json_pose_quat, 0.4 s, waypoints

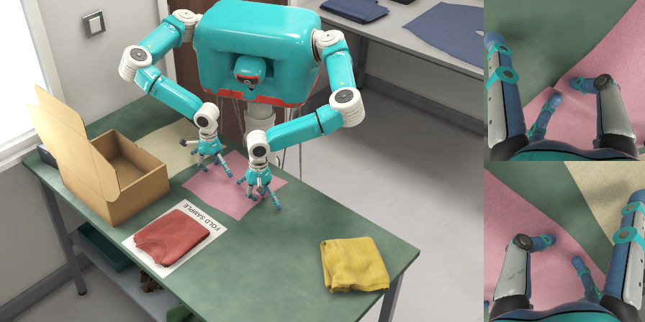R 392 -52 12, 0 0 -100, -92 40 0, 35, tips 0 -24 123, 92 0 112, 0 24 123, -96 0 108. L 483 155 9, 1 0 -100, 92 -40 1, 18, tips 0 17 120, 89 0 115, 0 -15 119, -91 0 113. Base. Camera 1712 574 1257, -71 -27 -64, -34 94 -3
{"right": {"position": [0.392, -0.052, 0.012], "rotation": [0.001, -0.549, 0.836, -0.002], "gripper": 0.035, "thumb": [0.000, -0.024, 0.123], "index": [0.092, 0.000, 0.112], "middle": [0.000, 0.024, 0.123], "ring": [-0.096, 0.000, 0.108]}, "left": {"position": [0.483, 0.155, 0.009], "rotation": [0.003, 0.837, 0.548, 0.007], "gripper": 0.018, "thumb": [0.000, 0.017, 0.120], "index": [0.089, 0.000, 0.115], "middle": [0.000, -0.015, 0.119], "ring": [-0.091, 0.000, 0.113]}, "base": [0.000, 0.000, 0.000]}

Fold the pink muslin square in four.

{"right": {"position": [0.392, -0.052, 0.010], "rotation": [0.000, -0.549, 0.836, -0.001], "gripper": 0.038, "index": [0.095, 0.000, 0.109], "middle": [0.000, 0.026, 0.124], "ring": [-0.097, 0.000, 0.109]}, "left": {"position": [0.482, 0.156, 0.007], "rotation": [0.002, 0.837, 0.547, 0.006], "gripper": 0.039, "thumb": [0.000, 0.028, 0.124], "index": [0.095, 0.000, 0.109], "middle": [0.000, -0.025, 0.124], "ring": [-0.095, 0.000, 0.110]}}
